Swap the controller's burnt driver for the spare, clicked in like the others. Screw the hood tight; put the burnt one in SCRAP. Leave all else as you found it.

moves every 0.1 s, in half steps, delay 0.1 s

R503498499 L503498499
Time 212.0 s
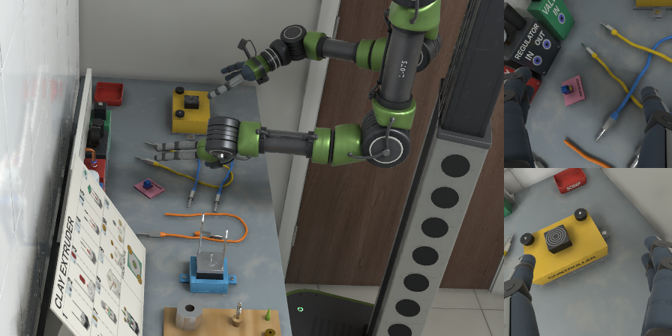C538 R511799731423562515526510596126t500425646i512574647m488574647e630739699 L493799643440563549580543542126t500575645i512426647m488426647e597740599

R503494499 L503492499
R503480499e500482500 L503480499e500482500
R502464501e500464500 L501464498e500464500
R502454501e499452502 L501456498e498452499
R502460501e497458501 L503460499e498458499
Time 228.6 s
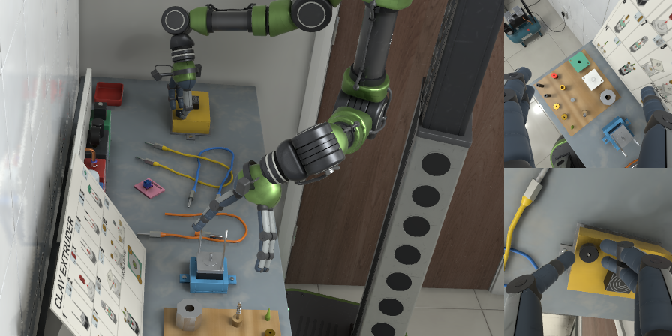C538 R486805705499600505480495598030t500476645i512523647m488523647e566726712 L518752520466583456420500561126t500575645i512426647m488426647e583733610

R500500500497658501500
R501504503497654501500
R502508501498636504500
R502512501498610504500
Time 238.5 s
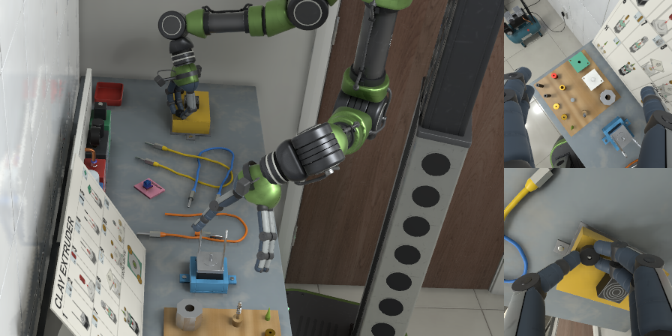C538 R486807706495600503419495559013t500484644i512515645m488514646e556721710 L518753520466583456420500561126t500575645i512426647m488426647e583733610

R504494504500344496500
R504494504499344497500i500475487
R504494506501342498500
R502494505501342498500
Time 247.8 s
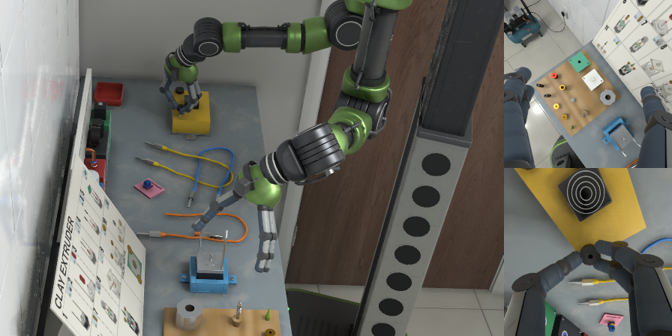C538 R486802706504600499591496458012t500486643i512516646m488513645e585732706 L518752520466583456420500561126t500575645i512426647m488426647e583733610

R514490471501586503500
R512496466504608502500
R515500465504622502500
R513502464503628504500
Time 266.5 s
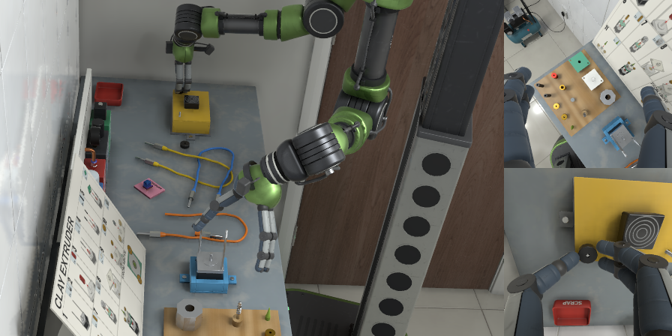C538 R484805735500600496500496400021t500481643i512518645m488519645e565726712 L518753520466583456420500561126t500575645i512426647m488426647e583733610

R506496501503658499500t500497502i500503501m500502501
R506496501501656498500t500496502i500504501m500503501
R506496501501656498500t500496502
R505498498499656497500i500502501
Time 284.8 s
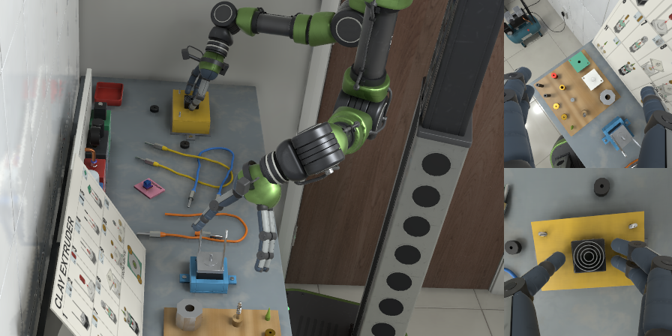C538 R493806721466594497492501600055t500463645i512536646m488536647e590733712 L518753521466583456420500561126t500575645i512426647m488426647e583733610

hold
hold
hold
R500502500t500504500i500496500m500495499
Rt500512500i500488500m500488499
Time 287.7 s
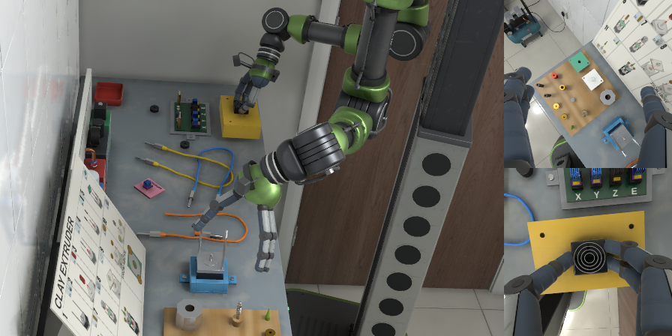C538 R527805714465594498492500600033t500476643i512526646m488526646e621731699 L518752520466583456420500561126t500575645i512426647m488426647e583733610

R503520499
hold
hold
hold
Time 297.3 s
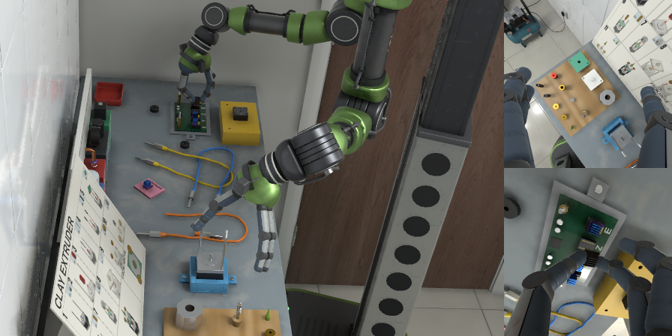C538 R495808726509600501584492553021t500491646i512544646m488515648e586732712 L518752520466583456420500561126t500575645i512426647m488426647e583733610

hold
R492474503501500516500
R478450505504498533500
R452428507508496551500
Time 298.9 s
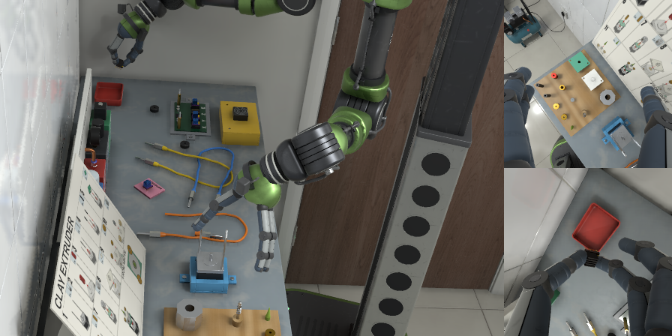C538 R436788735465594507569521569021t500491646i512544646m488515648e550716722 L518752520466583456420500561126t500575645i512426647m488426647e583733610

hold
R488494501
hold
hold
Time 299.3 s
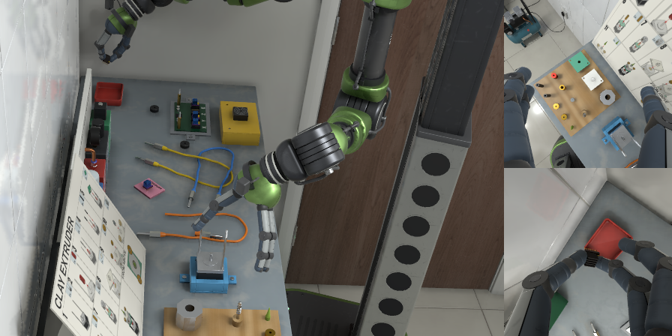C538 R432787735464593507569522569021t500491646i512544646m488515648e545712723 L518752520466583456420500561126t500575645i512426647m488426647e583733610

hold
hold
R502502501
R502510501e497508501 L502498501e498512495
R502520501e497520501 Le497524492
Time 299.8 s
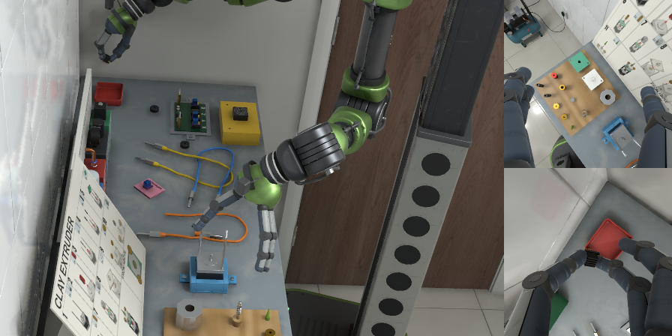C538 R432787735463593507569522569021t500491646i512544646m488515648e544712723 L518752520466583456420500561126t500575645i512426647m488426647e583733610

R504530500e497532501 Le496536487
R503538499e497540501 Le493544483
R503544499e497546501 L503496499e493550479
R502550501e497550501 Le490554475
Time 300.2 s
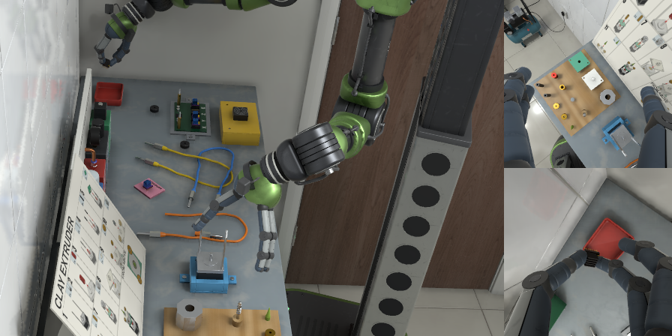C538 R432792735463593507569522569021t500491646i512544646m488515648e544718723 L518752521466583456420500561126t500575645i512426647m488426647e582739608

R502550501e497552501 Le489556472
R502550501e497552501 Le489556472
R502548501e497550501 Le489554472
R504544500e497544501 L502500501e490548475
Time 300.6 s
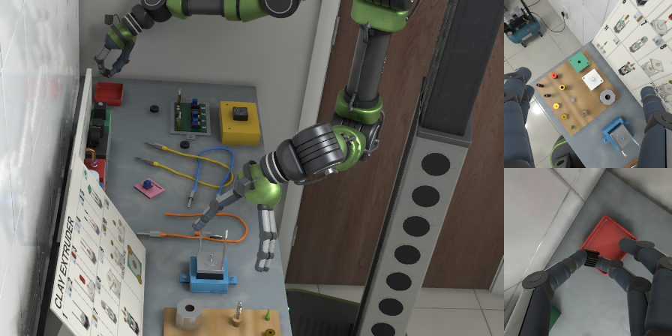C538 R432801735463593507569522569021t500491646i512544646m488515648e544726723 L518752520466583456421500561126t500575645i512426647m488426647e581748604

R503536499e497536501 Le491540478
R503528499e497528501 L502500501
hold
hold
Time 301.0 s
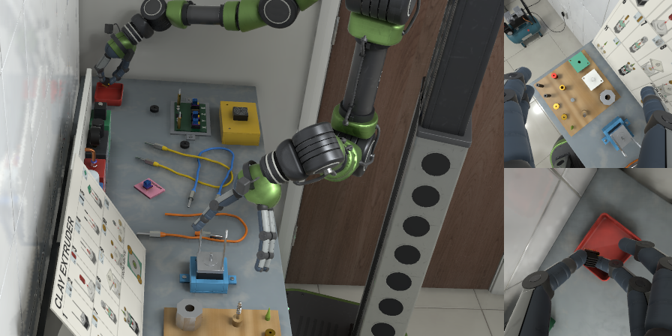C538 R432806735463593507569522569021t500491646i512544646m488515648e545731723 L518752520466583456420500561126t500575645i512426647m488426647e579753601

hold
hold
R504512502
R502524501500498500500
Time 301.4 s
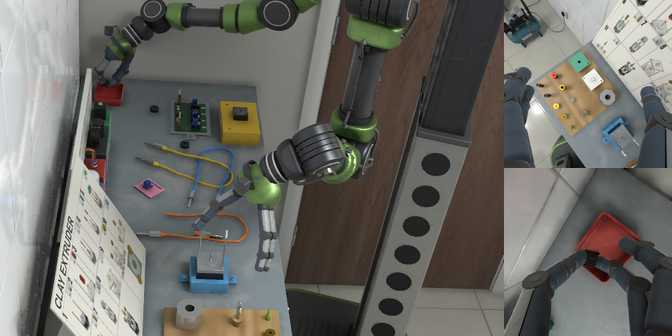C538 R432807735463593507569522569021t500491646i512544646m488515648e544732723 L518752520466583456420500561126t500575645i512426647m488426647e579753601

R502536501
R502538501
R502532501
R504524502
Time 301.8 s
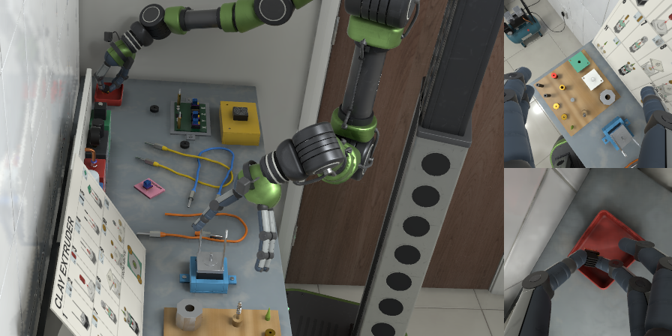C538 R432813735464593506568522570021t500491646i512544646m488515648e540728724 L518752520466583456420500561126t500575645i512426647m488426647e579753601

hold
hold
hold
hold
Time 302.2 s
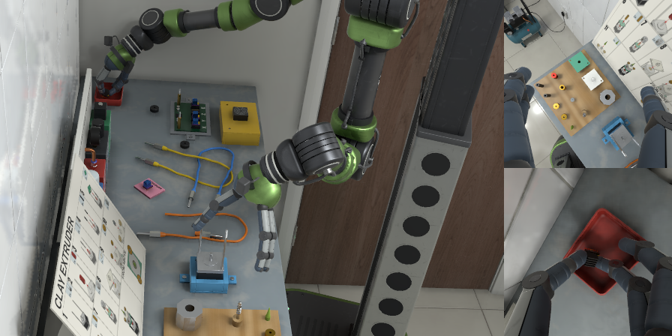C538 R432815736463593507568522570021t500491646i512544646m488515648e539726725 L518752520466583456420500561126t500575645i512426647m488426647e579753601

hold
Rt500483499m500506500
Rt500477498m500509500
Rt500479496m500512500
Rt500487499m500508501
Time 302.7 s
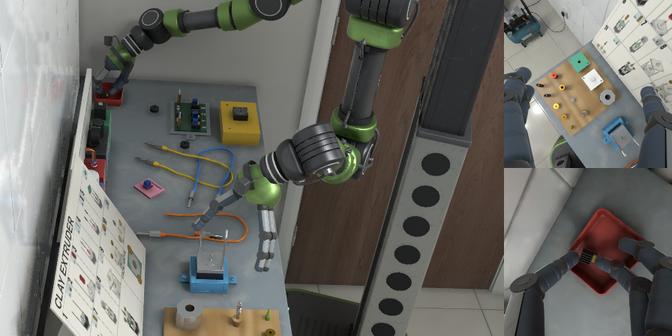C538 R432815736463593507568522570045t500471643i512544646m488523647e539726725 L518752520466583456420500561126t500575645i512426647m488426647e579753601

Rt500502501m500500499
Rt500508502m500496499
Rt500510502
hold
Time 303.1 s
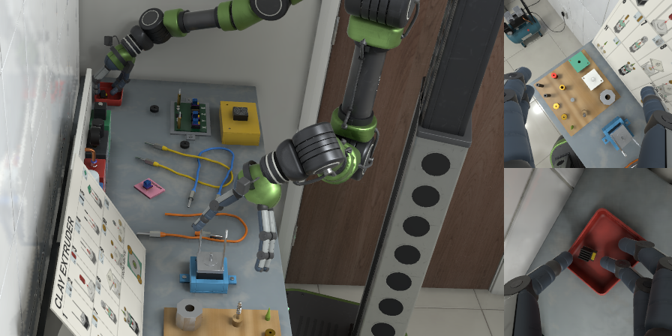C538 R432815736463593507568522570038t500477645i512544646m488520647e539726725 L518752520466583456420500561126t500575645i512426647m488426647e579753601

hold
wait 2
R503490499
R503480499
R503468499
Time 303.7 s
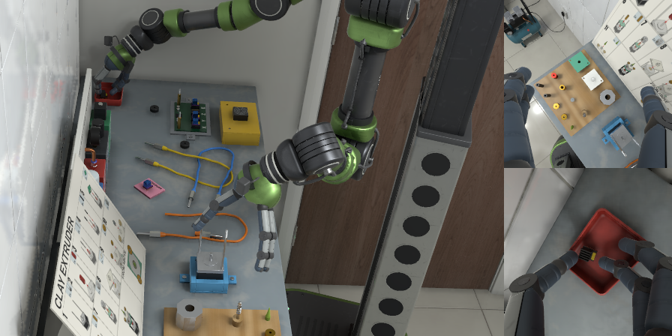C538 R432814735463593507568522570036t500479645i512544646m488520647e539727724 L518752520466583456420500561126t500575645i512426647m488426647e579753601

R504456497502496501500
R508448488513472502500
R512442479524444501500
R520446465539412502500
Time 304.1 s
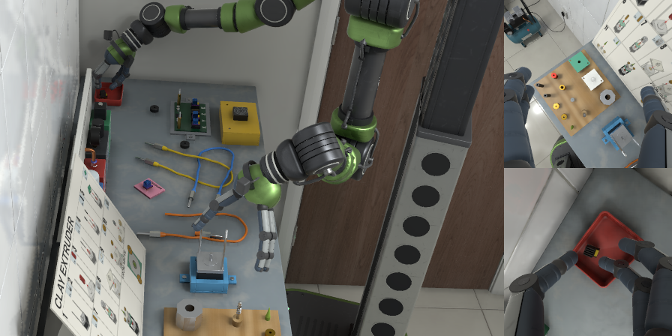C538 R432808735463592507563520575036t500479645i512544646m488520647e544731723 L518752520466583456420500561126t500575645i512426647m488426647e579753601

R523450453548392502500
R530462439554380504500
R535470426558374504500
R539482417562374506500
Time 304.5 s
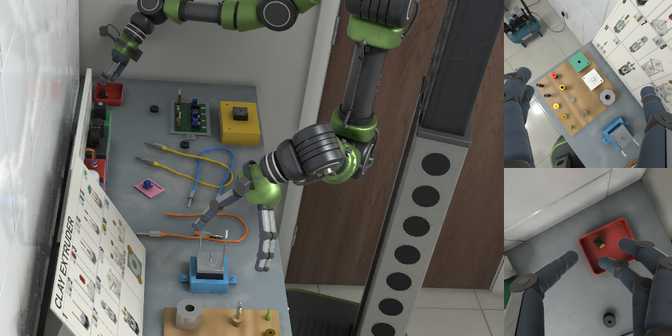C538 R435801727457590508513498599036t500479645i512544646m488520647e545732721 L518752521466583456420500561126t500575645i512426647m488426647e579753601

R540488410564374507500
R541494409564374505500
R541498409566376502500
R541498409567376500500
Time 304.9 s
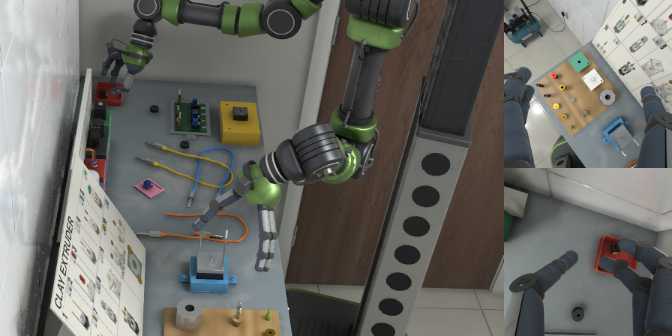C538 R442799712448585506444461573036t500479645i512544646m488520647e547735713 L518752520466583456420500561126t500575645i512426647m488426647e579753601

R540498410568378498500
R540498410569378496500
R540498410569378496500
R540498410568378498500
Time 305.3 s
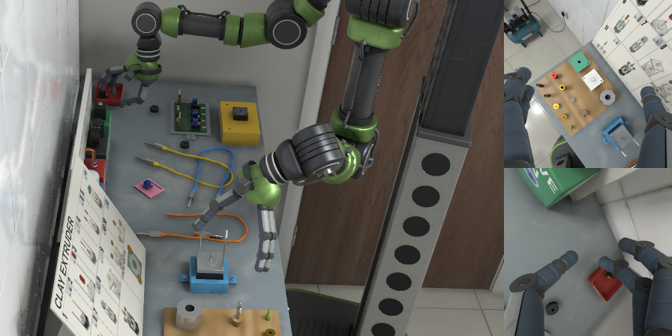C538 R447799698446584502416446507036t500479645i512544646m488520647e549736704 L518752520466583456420500561126t500575645i512426647m488426647e579753601

R541498409567378500500
R543500410567378500500
R542498411566378502500
R542498411567378504500
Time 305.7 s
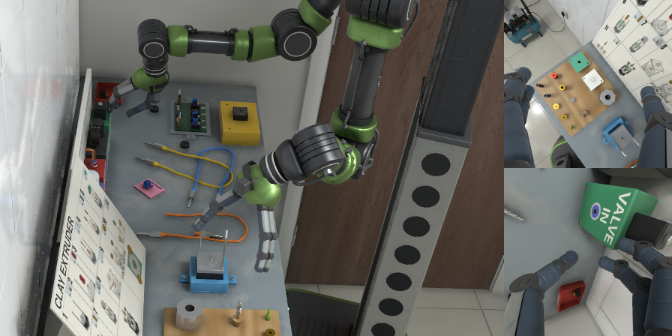C538 R452799685446584497430454445035t500479645i512544646m488520647e555740696 L518752520466583456420500561126t500575645i512426647m488426647e579753601

R540498410566378506500
R540498410564376510500
R542498411564376510500
R541498413563376509500
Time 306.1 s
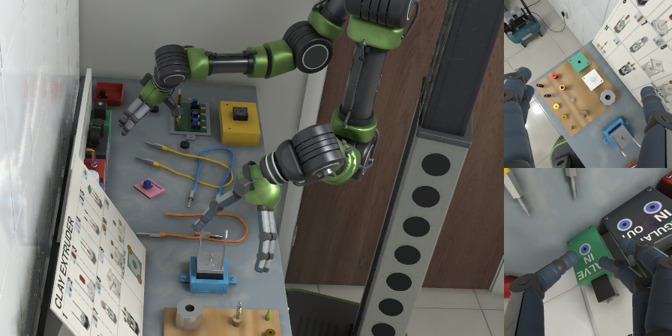C538 R459799669448585491492484402036t500479645i512544646m488520647e566744691 L518753520466583456420500561126t500575645i512426647m488426647e579753601

R541498413563374504500
R539500412561372495500
R537500411561372486500
R536502410559368476500
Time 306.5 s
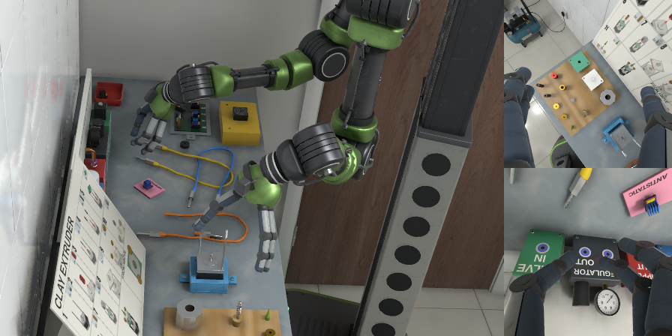C538 R464799657455588487549512413036t500479645i512544646m488520647e573747691 L518752520466583456420500561126t500575645i512426647m488426647e579753601

R532506413557366470500
R529514423552362468500
R524524434546362465500
R519534449537372467500
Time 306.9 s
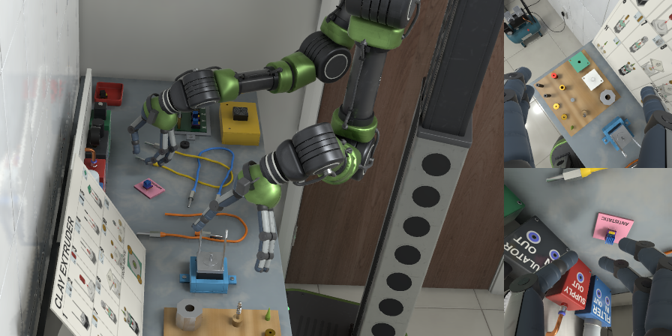C538 R469801643480598491595517472036t500479645i512544646m488520647e570746688 L518753520466583456420500561126t500575645i512426647m488426647e579753601

R512540462527388469500 L504498502
R507540477515422479500
R504536488
R504524497
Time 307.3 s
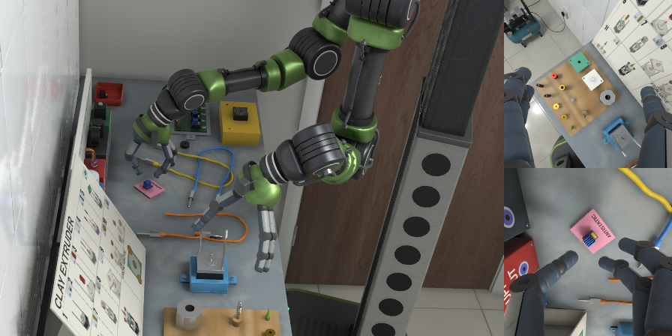C538 R471808637499600500595501531036t500479645i512544646m488520647e563742685 L518753520466583456420500561126t500575645i512426647m488426647e579753601

R504512502501494498500
hold
hold
hold
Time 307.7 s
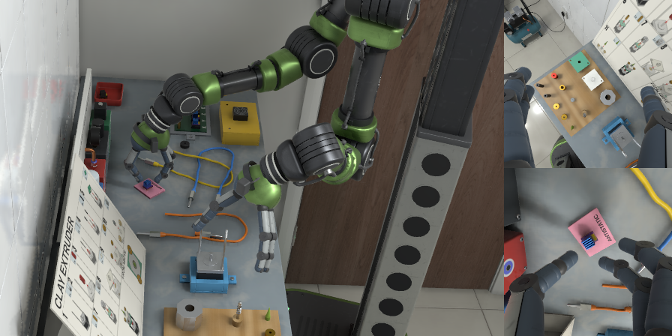C538 R472810637500600500594500533036t500479645i512544646m488520647e563741685 L518752520466583456420500561126t500575645i512426647m488426647e579753601

R502498501
hold
Ri500480500m500521500
Ri500476500m500524500
Ri500478500
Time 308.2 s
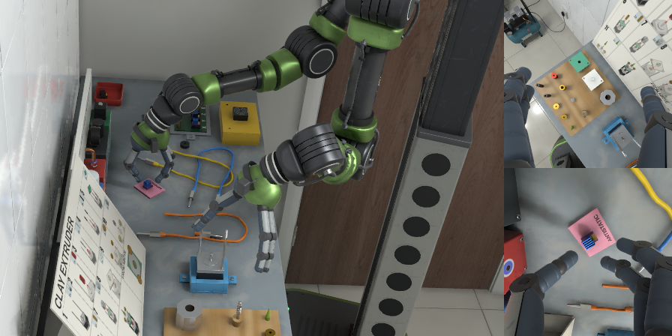C538 R472810637500600500594500533036t500479645i512532647m488533647e563741685 L518753520466583456420500561126t500575645i512426647m488426647e579753601

hold
hold
Rm500502500
hold
hold
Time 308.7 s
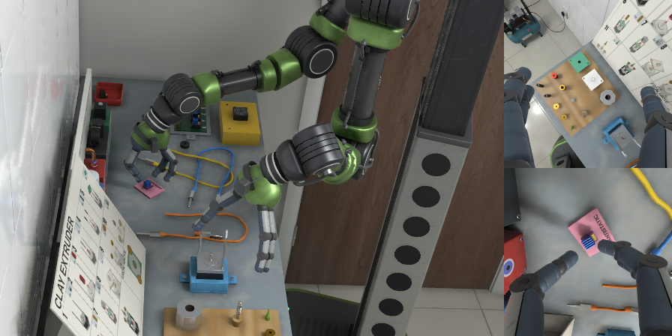C538 R472810637500600500594500533035t500479645i512520646m488544647e563741685 L518753520466583456420500561126t500575645i512426647m488426647e579753601

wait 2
R501508503
R501518503
R500524504
R501526503
R501522503
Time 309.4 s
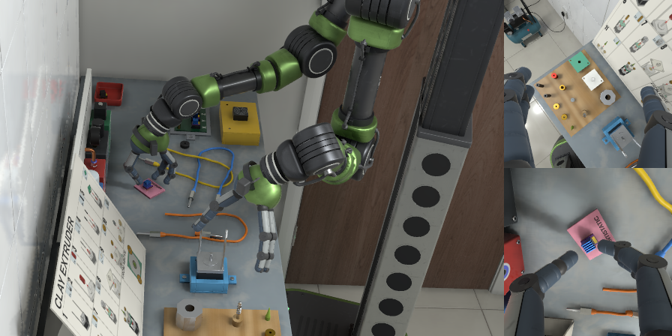C538 R471814637500600500594500533035t500479645i512520646m488544647e562741685 L518753520466583456420500561126t500575645i512426647m488426647e579753601

R502518501
hold
hold
hold
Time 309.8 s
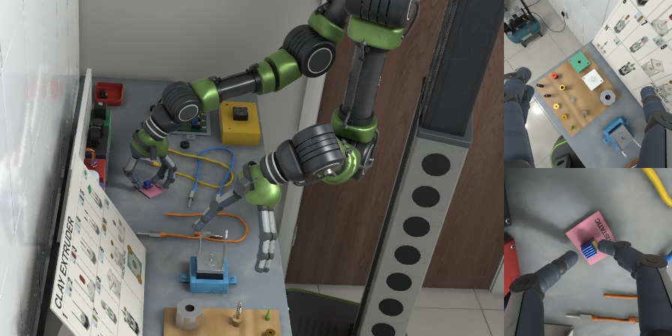C538 R471815637500600500594500533035t500479645i512520646m488544647e562741684 L518753520466583456420500561126t500575645i512426647m488426647e579753601

hold
Rt500518497i500481495
hold
Ri500482495
Rt500515496i500481493
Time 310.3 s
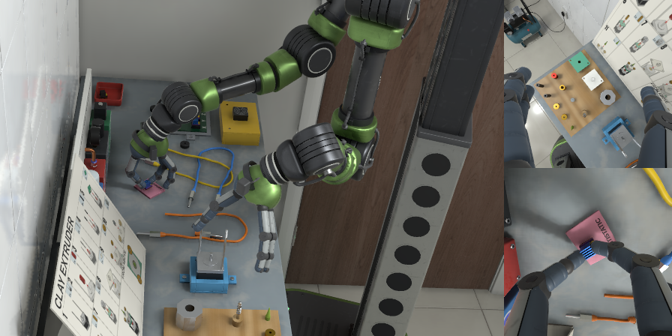C538 R471815637500600500594500533022t500489645i512512646m488544647e562741684 L518753520466583456420500561126t500575645i512426647m488426647e579753601

Rt500519493i500476490
hold
Ri500475489
R503500504t500517493
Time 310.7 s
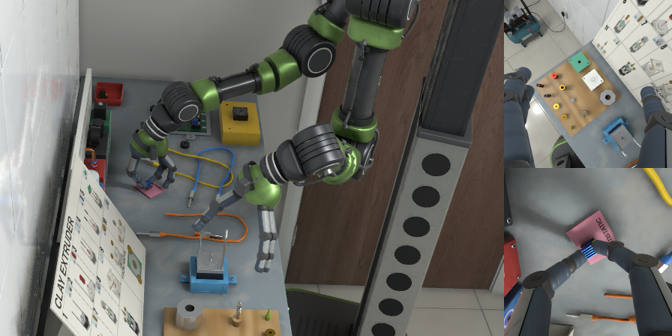C538 R471815637500600500594500533020t500491646i512513647m488544647e562741684 L518753520466583456420500561126t500575645i512426647m488426647e579753601

hold
hold
R504496502 L504494502
R504484502e500484500 L504482502e500484500
